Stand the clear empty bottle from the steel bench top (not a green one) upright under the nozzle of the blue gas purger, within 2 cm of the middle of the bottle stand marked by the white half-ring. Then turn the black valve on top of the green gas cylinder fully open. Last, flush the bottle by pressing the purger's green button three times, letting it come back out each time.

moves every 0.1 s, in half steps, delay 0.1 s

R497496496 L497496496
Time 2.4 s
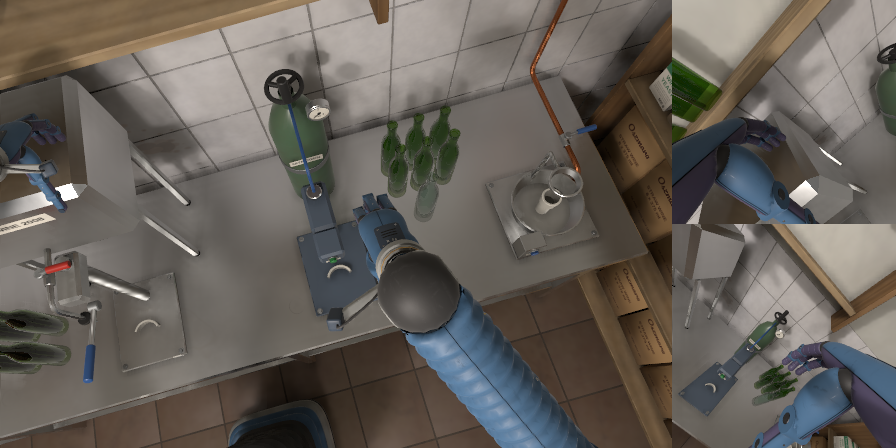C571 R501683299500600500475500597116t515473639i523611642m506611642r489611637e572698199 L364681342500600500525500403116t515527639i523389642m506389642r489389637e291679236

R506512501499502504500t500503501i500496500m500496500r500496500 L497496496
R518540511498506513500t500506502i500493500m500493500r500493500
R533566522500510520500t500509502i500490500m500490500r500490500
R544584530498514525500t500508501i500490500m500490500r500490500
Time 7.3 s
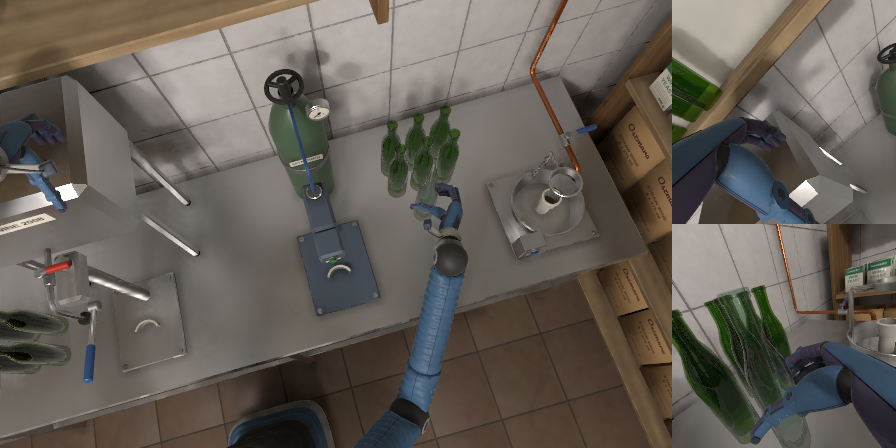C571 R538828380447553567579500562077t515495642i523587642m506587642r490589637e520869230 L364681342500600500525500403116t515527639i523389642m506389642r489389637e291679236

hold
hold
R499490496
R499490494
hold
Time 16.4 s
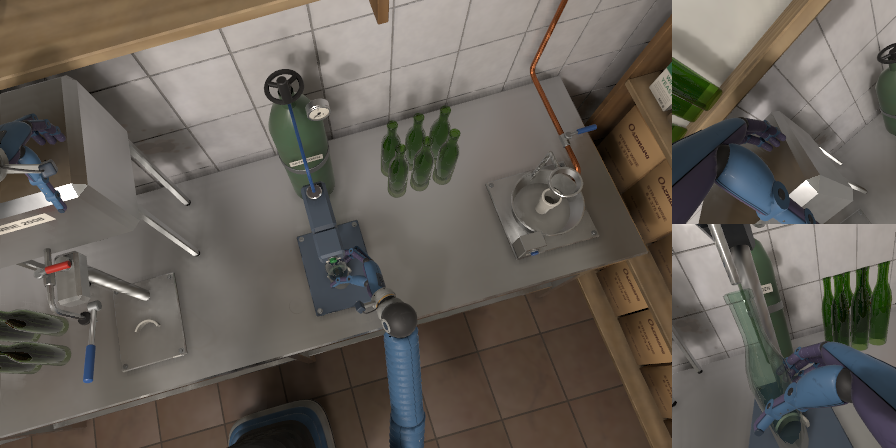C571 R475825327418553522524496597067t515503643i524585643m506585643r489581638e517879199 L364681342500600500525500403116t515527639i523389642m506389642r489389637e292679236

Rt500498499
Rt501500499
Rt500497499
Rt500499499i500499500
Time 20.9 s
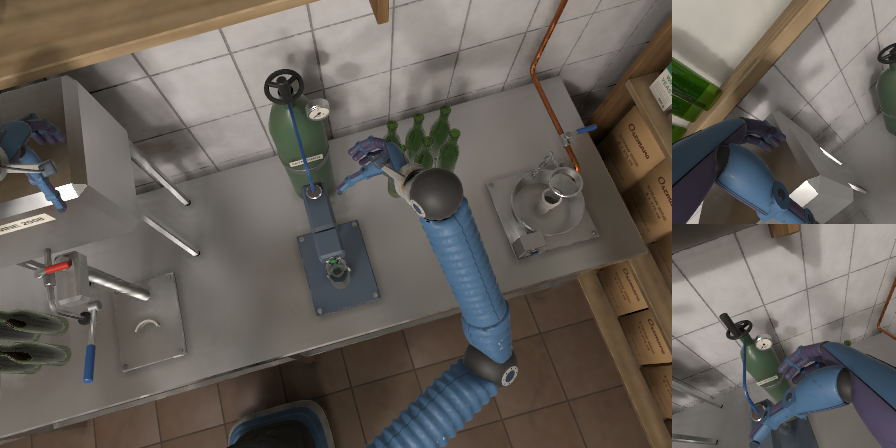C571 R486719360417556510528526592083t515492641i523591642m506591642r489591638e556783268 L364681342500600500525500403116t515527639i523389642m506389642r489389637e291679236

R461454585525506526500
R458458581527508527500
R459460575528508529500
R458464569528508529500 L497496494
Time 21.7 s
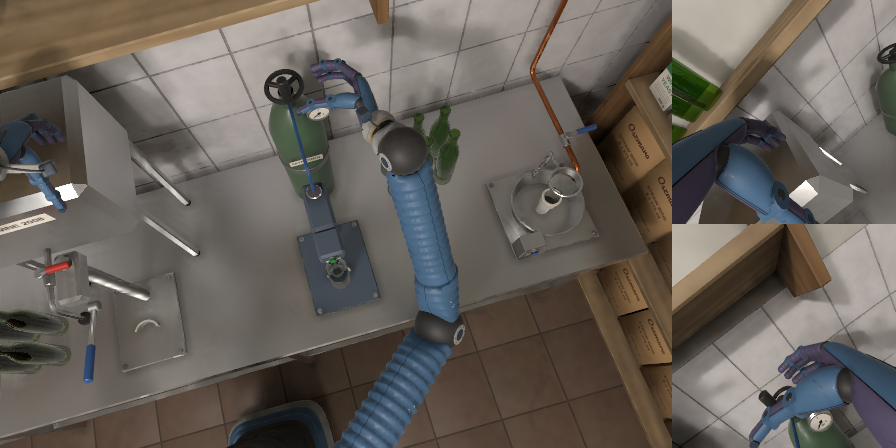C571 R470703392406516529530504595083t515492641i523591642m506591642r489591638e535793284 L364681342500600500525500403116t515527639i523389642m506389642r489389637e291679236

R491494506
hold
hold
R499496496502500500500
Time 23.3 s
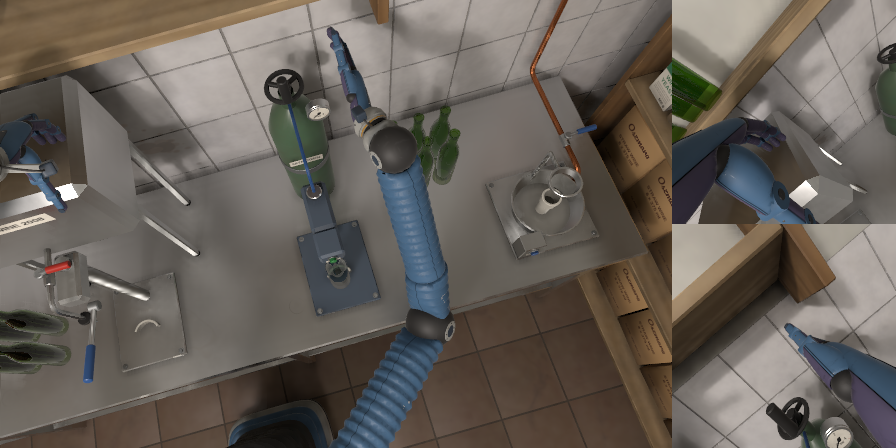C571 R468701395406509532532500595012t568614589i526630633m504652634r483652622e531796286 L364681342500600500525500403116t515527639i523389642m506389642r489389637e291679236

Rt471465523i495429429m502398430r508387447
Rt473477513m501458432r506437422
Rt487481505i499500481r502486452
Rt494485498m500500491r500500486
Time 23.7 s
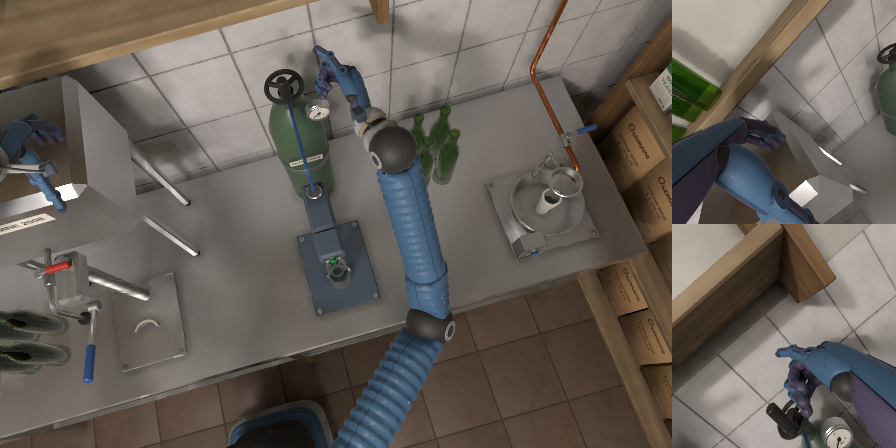C571 R468701395406509532532500595000t545590619i521535572m506529575r492527571e531796286 L364681342500600500525500403116t515527639i523389642m506389642r489389637e291679236

Rt496487498i497499495m500501494r500501494
R486492501t496486496i497500497r500502495
R459482512t499488501i499502497
R431474521t499496501i499502498
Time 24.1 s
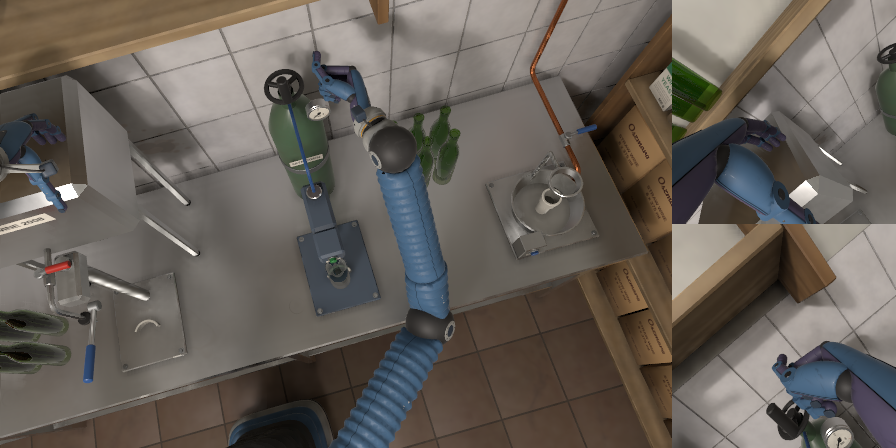C571 R467701395406509532532500595000t541582616i517531569m505530569r492528562e531796286 L364681342500600500525500403116t515527639i523389642m506389642r489389637e291679236

R409474527t500498500m500500499
R402480529t500498500
R405488526t500498500
R422498521t500498500i500502499
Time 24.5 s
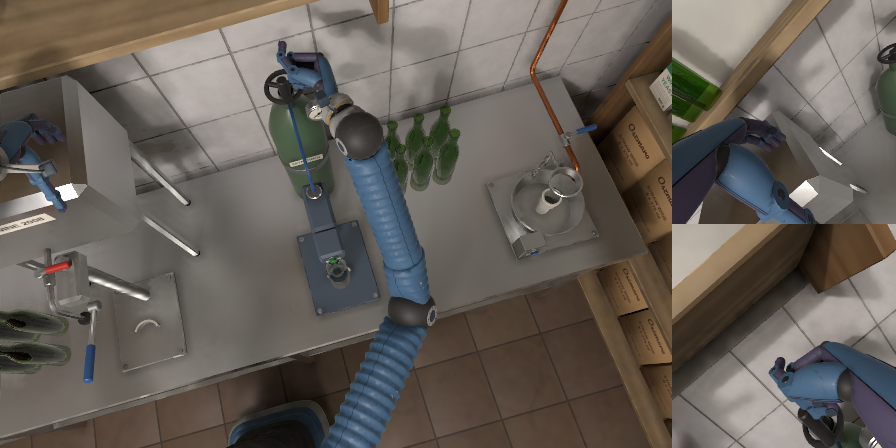C571 R447697402406509532532500595000t541577617i516533567m505531568r492529562e516791296 L364681342500600500525500403116t515527639i523389642m506389642r489389637e291679236

R448512514t500498501e472506511
R471524505t500498501
R488542500t499499500
R495554497t497500499
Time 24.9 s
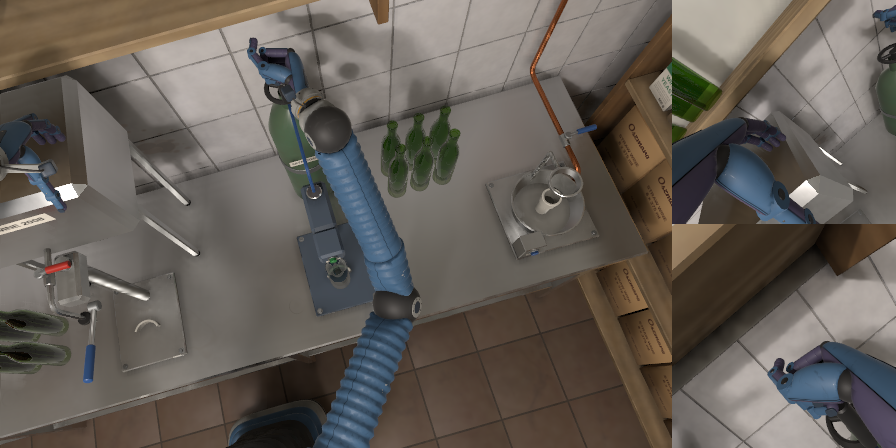C571 R437701406406509532532500595000t541575617i517535567m505531567r492529562e513795297 L364681342500600500525500403116t515527639i523389642m506389642r489389637e292678236

R497556496t497500499
R493550495t499500499
R482542493t499500500
R465528496
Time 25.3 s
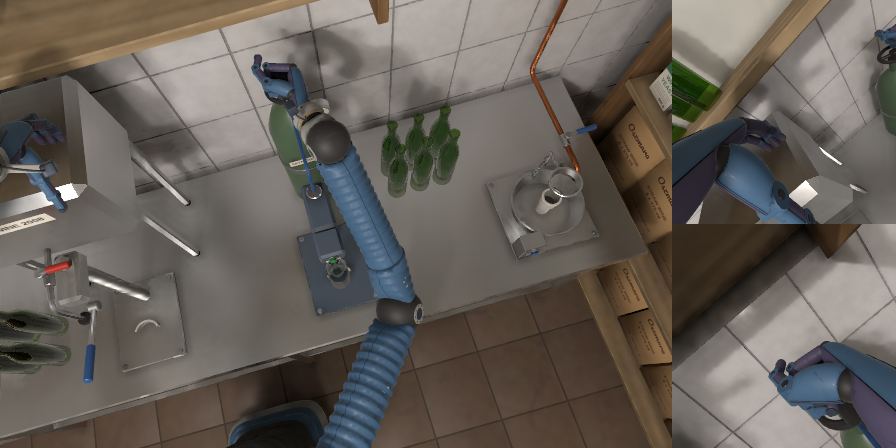C571 R437712406406509532532500595000t539575616i517535567m505531567r492529562e514801294 L364681342500600500526500403116t515527639i523389642m506389642r489389637e291679236

R439512501
R420502509t499501500
R414502520
R429498532e455488521
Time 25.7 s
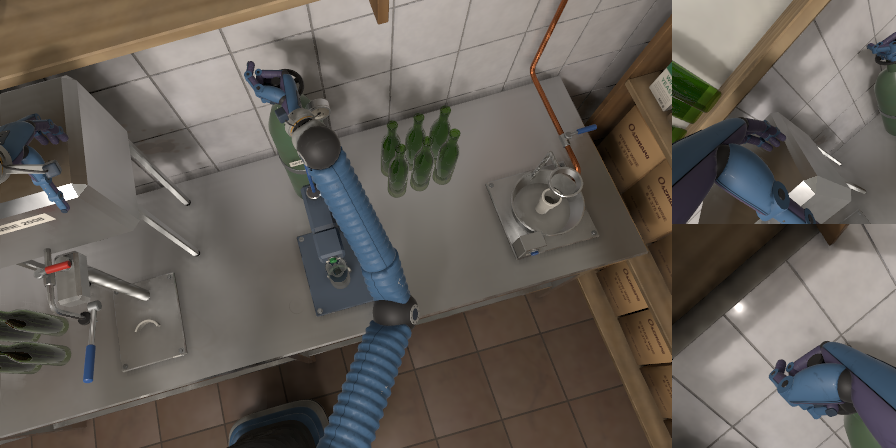C571 R430716407406508532533500595000t538575616i517535567m505531567r492529562e509804295 L366680341500600500525500403116t515527639i523389642m506389642r489389637e291679236

R490498500 L487498496
R486500499 L491496496
R486498499 L491496498
R483498497
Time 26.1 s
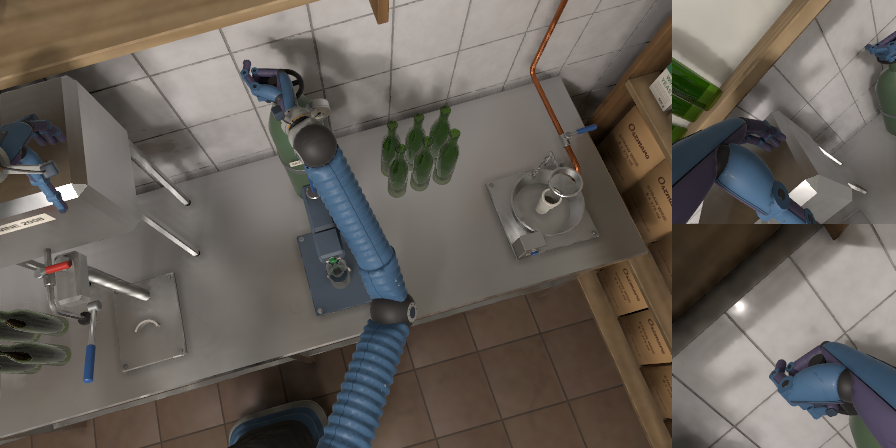C571 R430716407406508532532500595000t538575616i517535567m505531567r492529562e508804295 L364681341500600500526500403116t515527639i523389642m506389642r489389637e290679235

R485498497
R495496497500500500500e517498493 L496498499
R495496497e527492491
Re502506498
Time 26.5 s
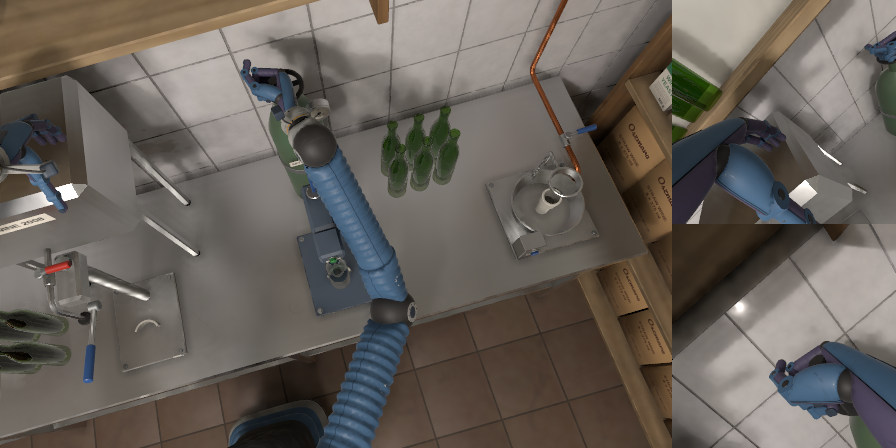C571 R430716407406508532532500595000t538575616i517535567m505531567r492529562e511803295 L363681342500600500526500403116t515527639i523389642m506389642r489389637e290679235

R493498497 L505496493
R495496497 L509496494
Re527484493
Re558462485 L493498497
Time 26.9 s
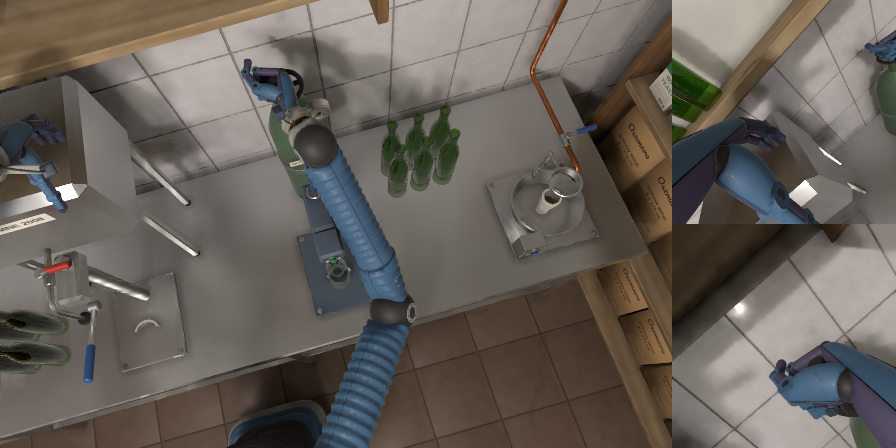C571 R430716407406508532533500595000t538575616i517535567m505531567r492529562e512803295 L365681342500600500525500403116t515527639i523389642m506389642r489389637e291679236

Re566450484 L493496495
Re560452483
Re554450484
Re552442484
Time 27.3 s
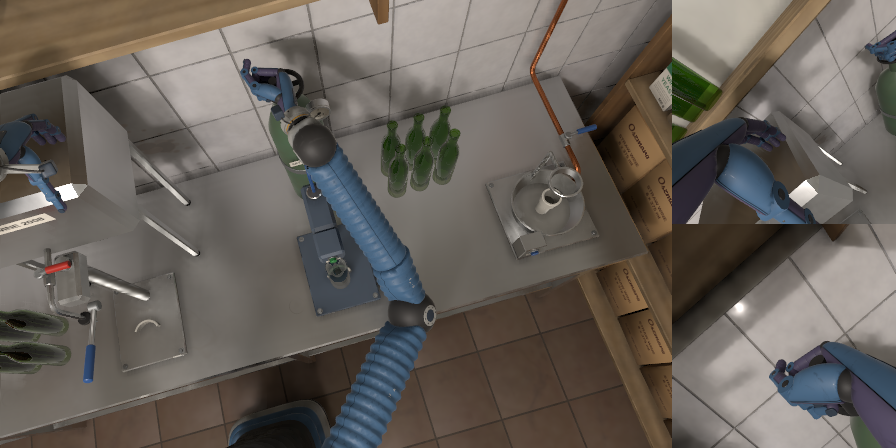C571 R430716407406507532533500595000t538575616i517535567m505531567r492529562e525792291 L364681341500600500525500403116t515527639i523389642m506389642r489389637e291679236

Re548444483
Re542444484
Re536446485
Re532446486
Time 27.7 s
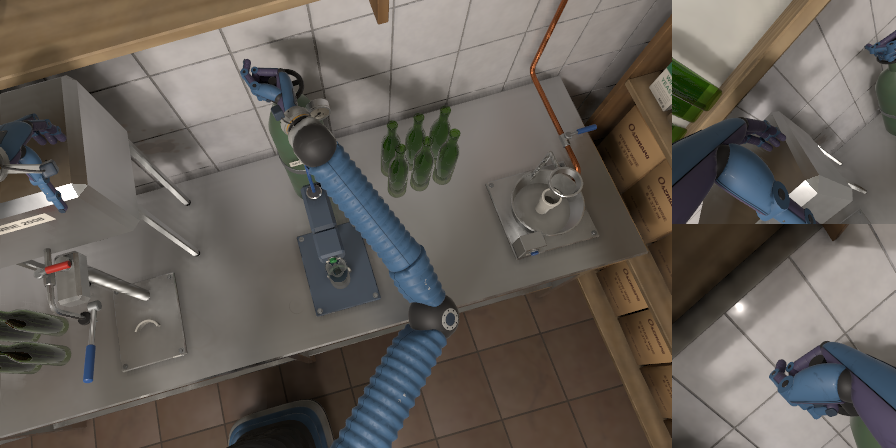C571 R430716407406508533533500595000t538575616i517535567m505531567r492529562e535780287 L364681342500600500525500403116t515527639i523389642m506389642r489389637e291679236

Re528446487
Re524448487
Re524444485
Re520450486
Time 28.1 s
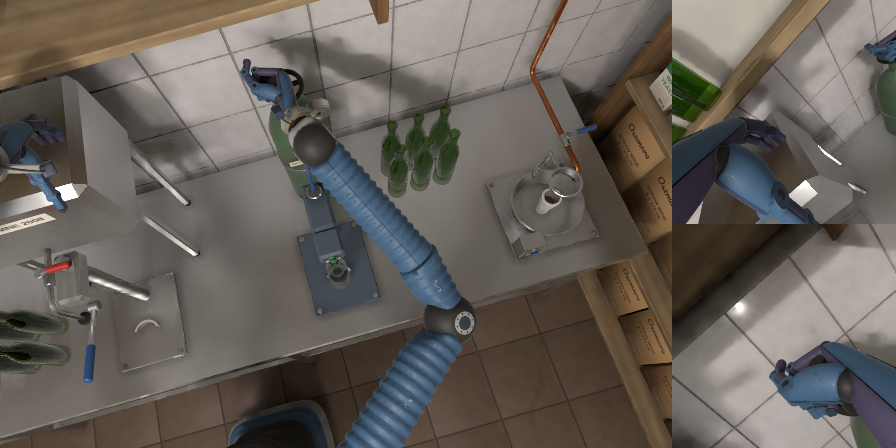C571 R430716407406508532533500595000t538575616i517535567m505531567r492529562e542768283 L364681342500600500525500403116t515527639i523389642m506389642r489389637e291679236

R495496495e514454489 Le510502508
R495496497e507468495
Re500488500 L499498496
hold
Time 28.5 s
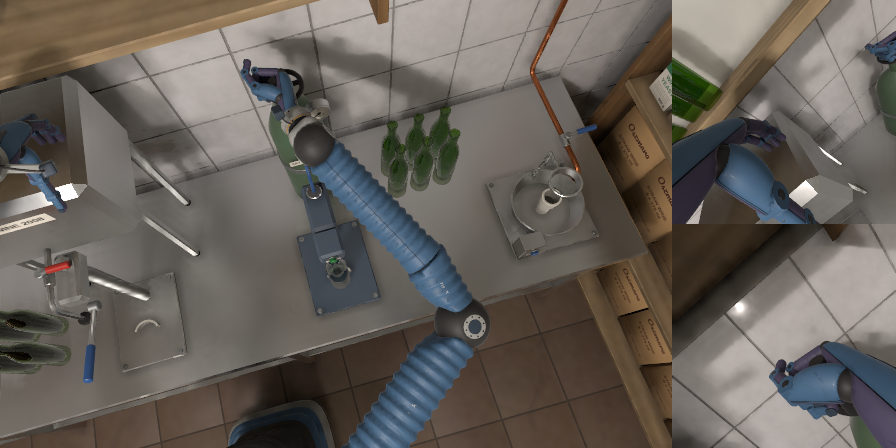C571 R430716407406508532532500595000t538575616i517535567m505531567r492529562e544761281 L364681341500600500525500403116t515527639i523389642m506389642r489389637e291679236

hold
hold
R477498494
R458500494
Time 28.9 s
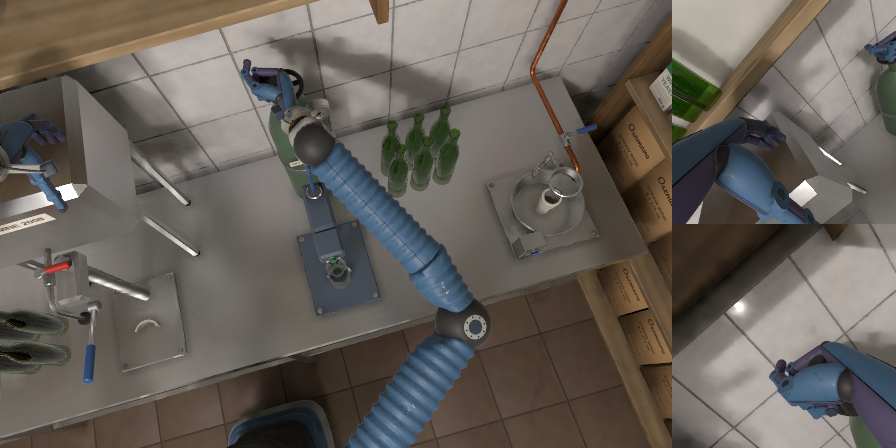C571 R430716407406508532533500595000t538575616i517535567m505531567r492529562e544761281 L364681342500600500525500403116t515527639i523389642m506389642r489389637e291678236

R446500504500498498500
R440500517
R445498531
R454498539
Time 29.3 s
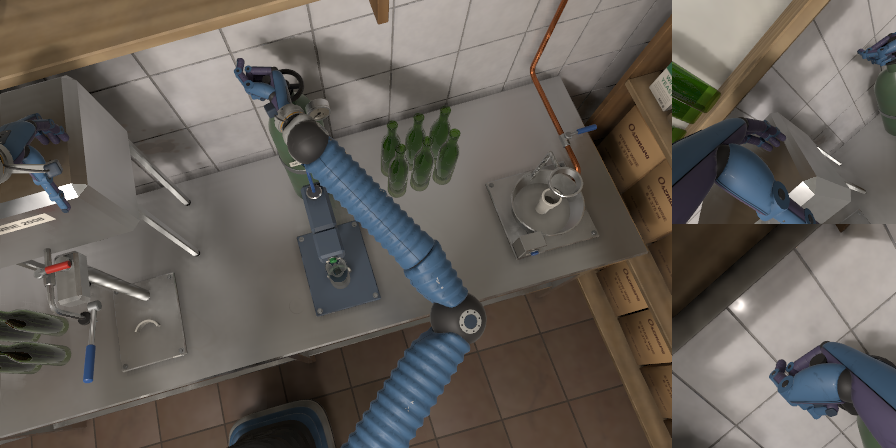C571 R425716410406509532532500595000t538575616i517535567m505531567r492529562e538761286 L365681341500600500525500403116t515527639i523389642m506389642r489389637e291679235

R472498546t499500499e464492525
R493500550
R521500549t499502498
R549502546t499503498
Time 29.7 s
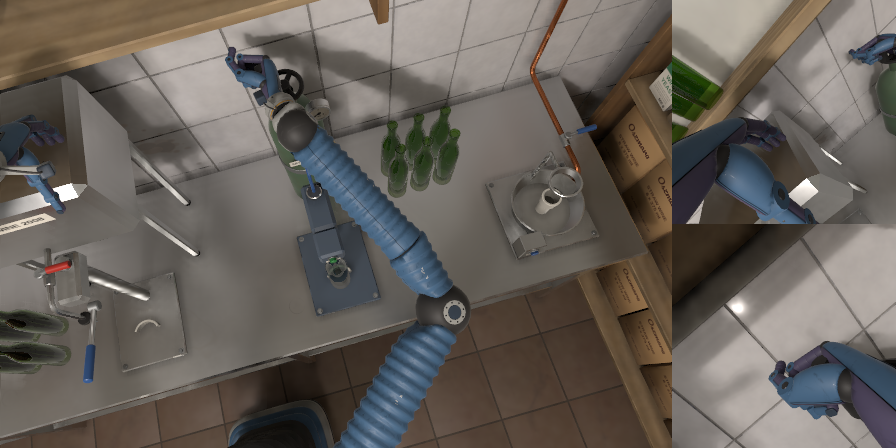C571 R422715419406507535535499594000t537572617i517535567m505531567r492529562e533760290 L363681341500600500526500403116t515527639i523389642m506389642r489389637e291679235

R574502535t499504497 L506498501
R595502521e526500485 L510498500
R604500501t499505497e536504475
R610496479t499503499i500500496r500501499e547510467
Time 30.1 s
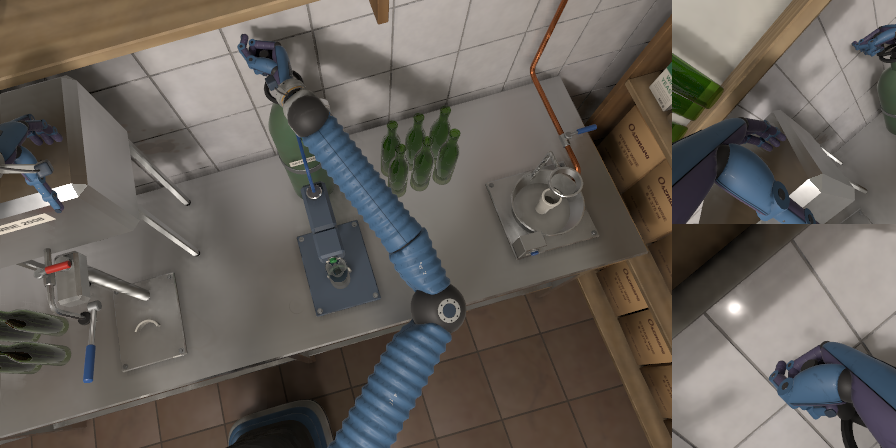C571 R432717426407510534535499594000t537574616i517534571m505530568r492529562e537758287 L363681342500600500526500403116t515527639i523389642m506389642r489389637e292678236

R589494463t500501500i500500496
R562494452i501500495r500500497
R536494444
R513494441t500501500i501500494r500499494 L493496493
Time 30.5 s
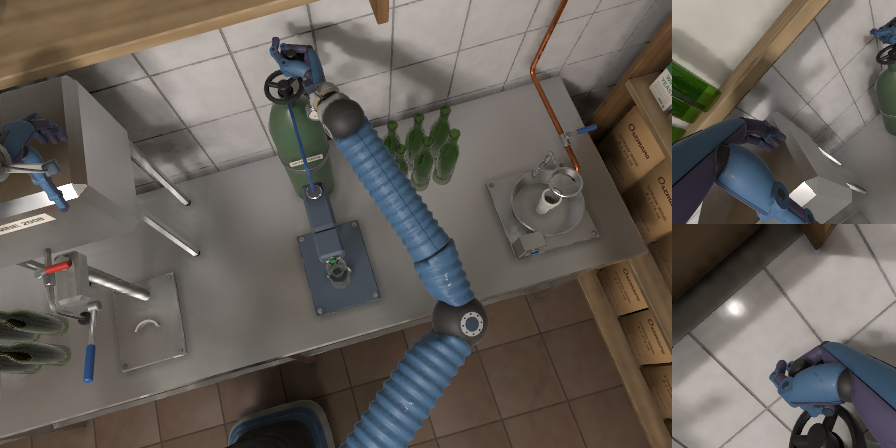C571 R445717420406508532532499595000t537574616i517534569m505530567r491530566e544760281 L365681342500600500525500403116t515527639i523389642m506389642r489389637e292678236

R489492441r500499492 L493496493
R469490441i501499496r500499492 L497494493
R447490447r500499493e500494502
R429490456i501499497r500498495
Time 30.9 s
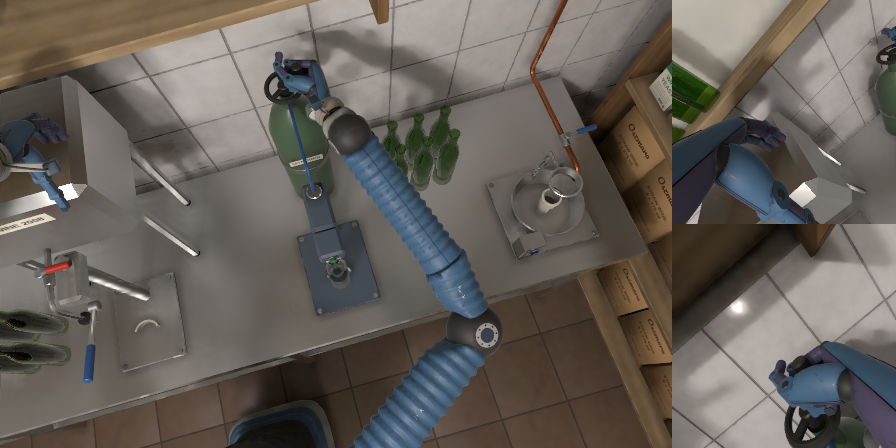C571 R445717410405509531531499595000t538574617i518535567m505530567r491530563e550760276 L366681342500600500525500403116t515527639i523389642m506389642r489389637e291678235

R413490469i502498497r500498496
R413492480i499499499r500498497
R437494487 L495498497
Ri499499500
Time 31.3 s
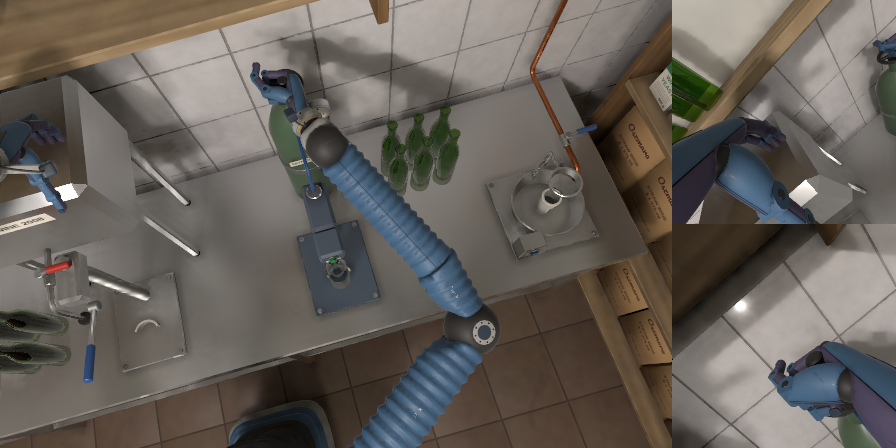C571 R435716405405508531531500595000t538574617i518535567m505530567r491528558e547761279 L364680341500600500525500403116t515527639i523389642m506389642r489389637e290679235

hold
R456496492r501499500
R458496494
R480496493
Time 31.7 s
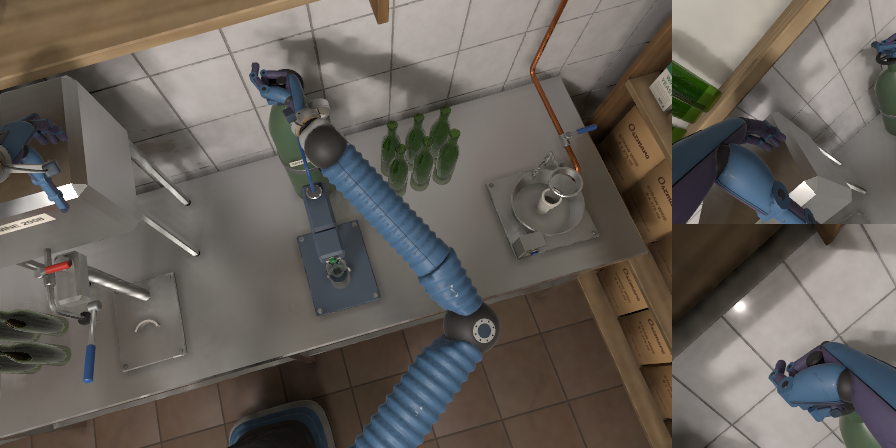C571 R434716406405507531531500595000t538574617i517535567m505530567r491528558e547761279 L365681342500600500526500403116t515527639i523389642m506389642r489389637e289679235

R503492495e511498492
R509474496r500500501e507492493
R511452496e498484500 L506496497
R511430496e489476508 L511496496
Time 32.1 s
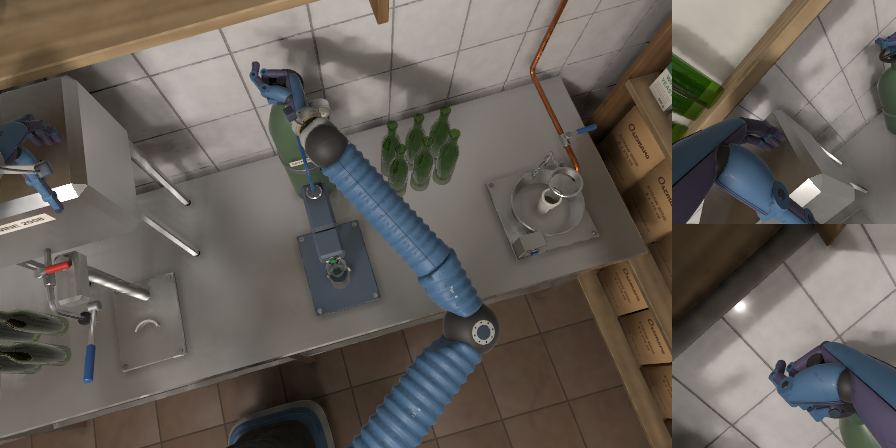C571 R435714406405508530530500595000t538574617i517535567m505530567r492527559e547758279 L362681342500600500526500403116t515527639i523389642m506389642r489389637e290679235

R515420493r499501501e486474511 L513496495
R526424489r499501502e496474501
R537438483
R547464471507506495500
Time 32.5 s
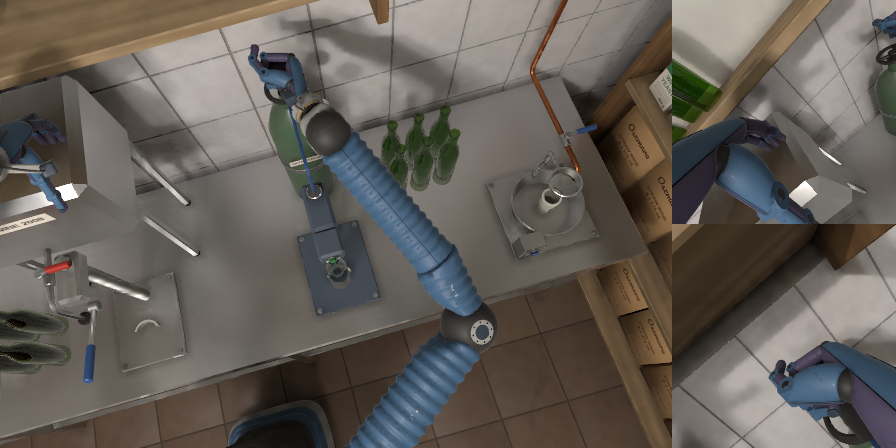C571 R440699405406509532532500595000t538574617i517535567m505530567r491528561e548753278 L365681342500600500525500403116t515527639i523389642m506389642r489389637e292678236

R547488457515510491500
R542502441520514488500
R533508429523518483500 L497498496
R526514420527520483500
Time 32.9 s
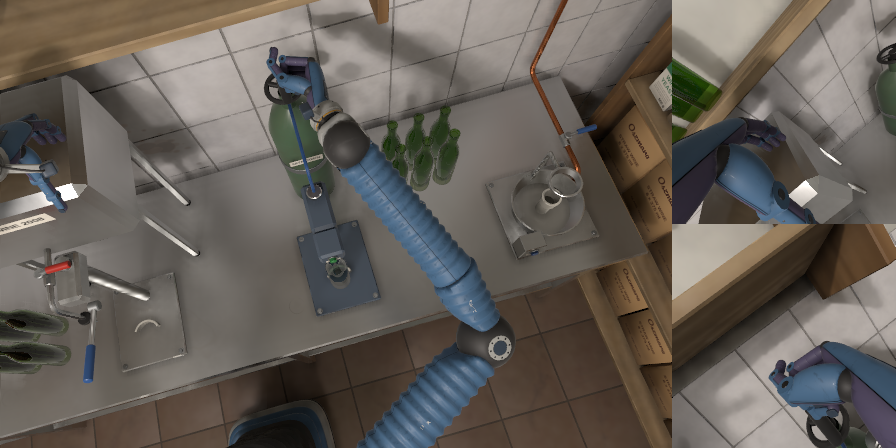C571 R451698396409511541539487591000t538574617i517535567m505530567r491528561e558756268 L364681342500600500525500403116t515527639i523389642m506389642r489389637e291679236

R521518419527520483500e550524442
R521522419527520483500e550524440 L497496496
R524524420528520485500e547522438
R526530420528520485500
